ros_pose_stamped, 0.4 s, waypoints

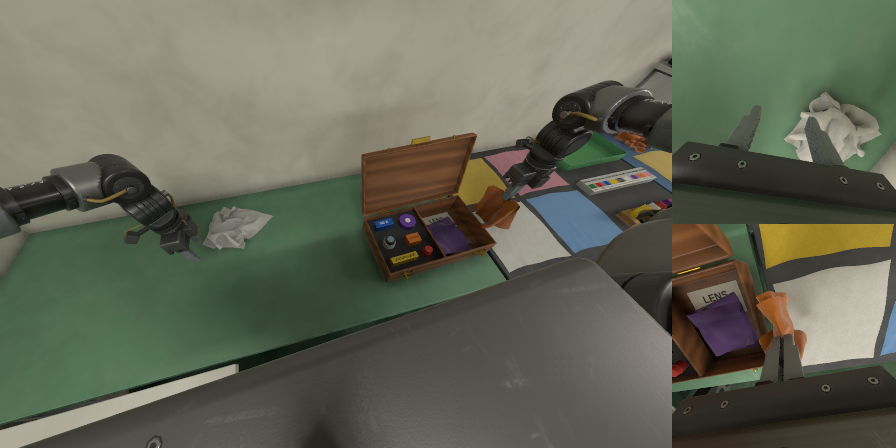R 412 -679 171, -1 0 -100, -1 -100 0, 3. L 549 290 106, 0 0 -100, 100 -1 0, 58. Base. Camera 119 -21 705, 54 -17 -83, -29 -96 0
right_pose: {position: {x: 0.4123, y: -0.6791, z: 0.1710}, orientation: {x: -1.000, y: 0.004, z: 0.003, w: 0.002}}
right_gripper: {position: 0.0027}
left_pose: {position: {x: 0.5495, y: 0.2897, z: 0.1057}, orientation: {x: 0.712, y: 0.702, z: -0.001, w: 0.002}}
left_gripper: {position: 0.0578}
base: {forward: 0.0000, left: 0.0000, turn_left: 0.000}

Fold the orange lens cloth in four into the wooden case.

right_pose: {position: {x: 0.4125, y: -0.6982, z: 0.1649}, orientation: {x: -1.000, y: 0.004, z: -0.001, w: 0.000}}
right_gripper: {position: 0.0054}
left_pose: {position: {x: 0.5495, y: 0.2899, z: 0.1056}, orientation: {x: 0.712, y: 0.702, z: -0.001, w: 0.002}}
